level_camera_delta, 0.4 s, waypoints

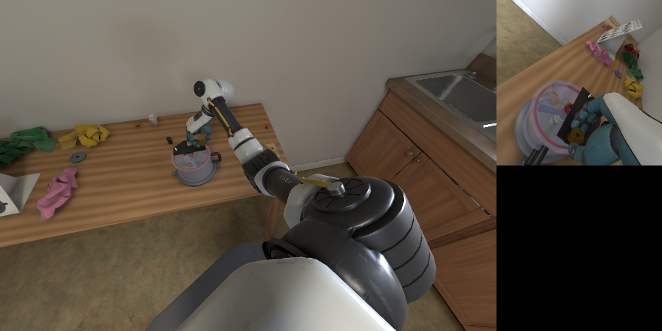R -188 548 532, 1 100 0, -95 1 -30, 18, tips 13 30 124, 24 64 125, 7 63 125, -10 41 63, -21 39 57. Base. Head -43 53. Camera 690, 0 80 60, 100 0 0

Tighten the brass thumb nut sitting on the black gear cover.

R500500498501602501485t504513497i498494499m500494497r500500496l500500497 B500500500 E501500
